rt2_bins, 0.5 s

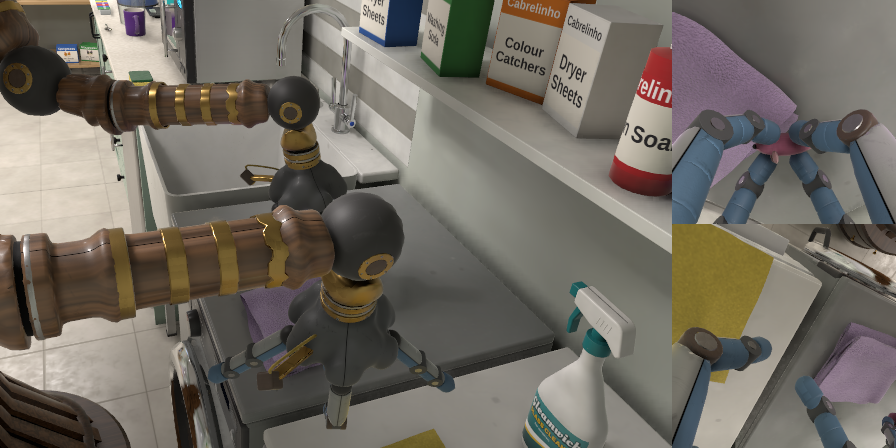R 540 -560 972, 8 26 -96, 34 90 27, 39, tips 0 -30 179, 144 0 160, 0 29 179, -144 0 160. L 654 -218 937, 19 -3 -98, -8 100 -5, 26, tips 0 20 177, 20 1 175, -1 -25 177, -22 0 176. Camera 290 -1056 1540, 37 78 -51, 92 -38 8

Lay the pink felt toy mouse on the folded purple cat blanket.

0 128 128 128 128 128 128 204 128 128 128 128 128 128 128 128 128 128 128 128 87 67 112 128 128 128 241 128 129 129 131 127 129 128 126 130 126 128 130
